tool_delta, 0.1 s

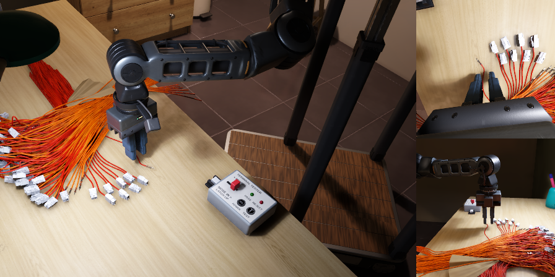R -95 662 633, 5 100 -5, -70 0 -71, 18. Camera 697, 7 69 72, 99 -10 0

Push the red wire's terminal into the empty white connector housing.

R501500499
